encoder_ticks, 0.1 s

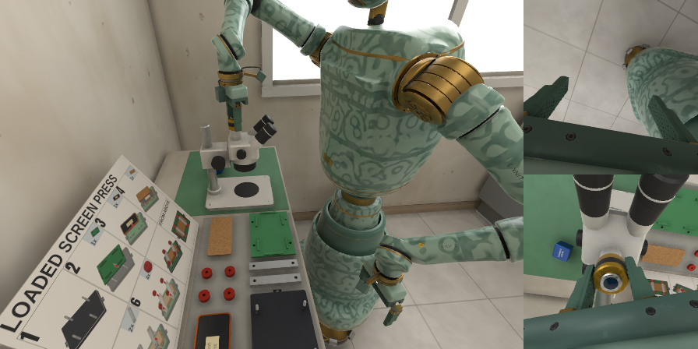R joints 134 19 -122 107 141 -77 80, 439 -76 1030, 0 0 -100, -21 98 0, 39. L joints -36 45 -15 116 40 -70 53, 137 337 624, 0 0 -100, 0 -100 0, 110. Torso joints 304. Base. Camera 536 637 1340, -20 -80 -57, -97 25 -2
3574,2263,655,3260,3655,1173,2964,39,1641,2561,1876,3364,2505,1252,2646,110,304,0,0,2048

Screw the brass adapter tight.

3579,2255,642,3259,3660,1193,3297,29,1642,2561,1876,3362,2506,1254,2645,110,304,0,0,2048
